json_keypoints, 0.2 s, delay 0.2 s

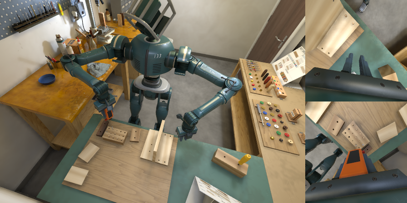R 423 -159 241, -1 0 -100, 87 -49 -1, 42. L 411 322 148, 0 1 -100, -50 87 1, 20. Base. Camera 908 212 978, -66 -13 -74, -25 97 5
{"right": {"points": [424.5, -159.2, 360.7, 396.6, -143.5, 241.0, 450.3, -174.1, 240.4]}, "left": {"points": [411.0, 320.2, 268.5, 401.3, 339.0, 148.7, 421.2, 304.1, 148.3]}, "base": [0.0, 0.0, 0.000]}

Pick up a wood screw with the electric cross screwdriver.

{"right": {"points": [424.9, -159.0, 375.8, 401.3, -145.8, 256.1, 446.4, -171.5, 255.6]}, "left": {"points": [410.6, 320.2, 268.4, 400.9, 339.0, 148.6, 420.8, 304.1, 148.2]}, "base": [-0.1, 0.0, 0.000]}
